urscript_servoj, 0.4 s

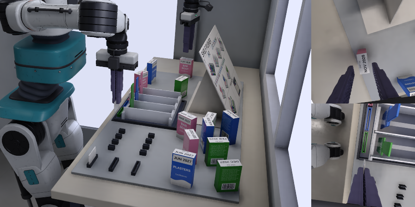R joints 100 30 -107 130 -91 75 13, 299 -91 100, 0 -1 -100, 100 -7 0, 2. L joints 94 64 -94 83 92 -90 3, 495 436 147, 0 0 -100, -26 -97 0, 42. Torso joints 390. Base. Camera 584 -1228 632, -12 90 -42, 99 15 5
servoj([1.7445, 0.5165, -1.8753, 2.2684, -1.5911, 1.3165, 0.2307]) # right
rq_move(252) # right
servoj([1.6403, 1.1187, -1.6346, 1.4412, 1.5990, -1.5695, 0.0567]) # left
rq_move(171) # left
set_torso([0.390])
set_base([0.000, 0.000, 0.0000])

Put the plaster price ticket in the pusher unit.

servoj([1.7079, 0.1660, -1.8087, 2.0200, -1.5394, 1.3190, 0.3344]) # right
rq_move(255) # right
servoj([1.6429, 1.1188, -1.6334, 1.4415, 1.6003, -1.5727, 0.0570]) # left
set_torso([0.389])
set_base([0.000, 0.000, 0.0001])
